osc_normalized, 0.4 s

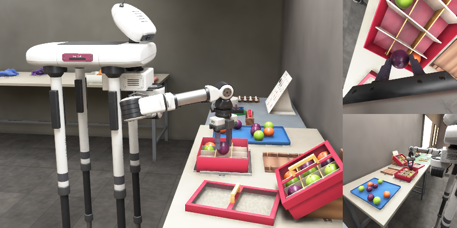R 583 -248 960, 1 1 -100, 73 69 1, 48. Base. Camera 595 -1858 1481, -13 96 -24, 99 14 -1

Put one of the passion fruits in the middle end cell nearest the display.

[0.000, -0.005, -0.220, 0.000, 0.000, 0.000, 0.17, 0.000, 0.000, 0.000]
